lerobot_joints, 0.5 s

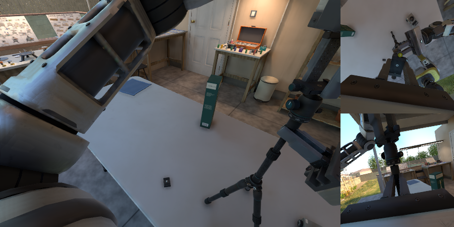R joints 67 50 -90 111 -138 -32 28, 428 -1 410, 21 93 29, 98 -22 0, 12. L joints 117 8 -82 72 113 -108 -162, 428 -3 516, 0 -1 -100, -79 -62 0, 33. Torso joints 477. Base. Camera 108 54 623, 62 49 -61, 62 -79 0
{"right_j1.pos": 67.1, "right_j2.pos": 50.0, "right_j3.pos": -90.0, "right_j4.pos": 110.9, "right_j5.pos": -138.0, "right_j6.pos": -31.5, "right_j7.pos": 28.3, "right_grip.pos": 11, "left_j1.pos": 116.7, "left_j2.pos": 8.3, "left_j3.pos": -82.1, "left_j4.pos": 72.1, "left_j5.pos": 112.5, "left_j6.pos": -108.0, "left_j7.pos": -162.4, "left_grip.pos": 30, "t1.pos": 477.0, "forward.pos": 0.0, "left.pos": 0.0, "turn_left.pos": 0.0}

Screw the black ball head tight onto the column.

{"right_j1.pos": 67.1, "right_j2.pos": 50.0, "right_j3.pos": -90.0, "right_j4.pos": 110.8, "right_j5.pos": -138.0, "right_j6.pos": -31.5, "right_j7.pos": 28.3, "right_grip.pos": 8, "left_j1.pos": 116.7, "left_j2.pos": 8.3, "left_j3.pos": -82.0, "left_j4.pos": 72.1, "left_j5.pos": 112.5, "left_j6.pos": -108.0, "left_j7.pos": -162.7, "left_grip.pos": 95, "t1.pos": 476.9, "forward.pos": -0.1, "left.pos": 0.0, "turn_left.pos": 0.0}
